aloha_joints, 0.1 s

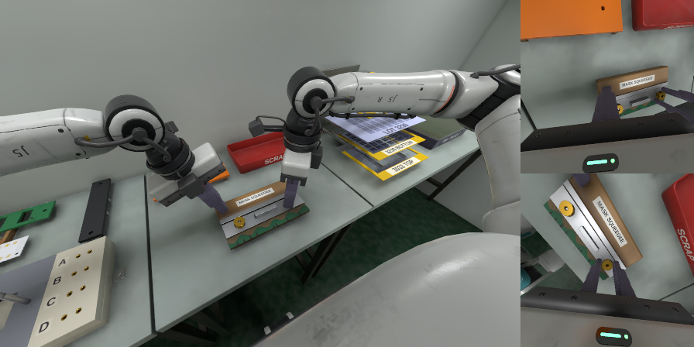R joints 105 58 -96 125 -80 91 -162, 362 -226 49, 0 0 -100, 75 -66 0, 28. L joints 101 17 -96 99 -77 67 -98, 414 -61 44, 1 -32 -95, 3 -95 32, 0. Torso joints 229. Base. Camera 144 -36 402, 65 -32 -69, -44 -90 0
[1.766, 0.298, -1.679, 1.732, -1.350, 1.173, -1.705, 0.00, 1.829, 1.014, -1.669, 2.183, -1.391, 1.592, -2.832, 0.22, 0.229, 0.000, 0.000, 0.000]

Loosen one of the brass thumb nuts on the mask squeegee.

[1.759, 0.295, -1.685, 1.729, -1.355, 1.169, -1.706, 0.00, 1.827, 1.014, -1.669, 2.179, -1.392, 1.591, -2.837, 0.29, 0.228, 0.000, 0.000, 0.000]
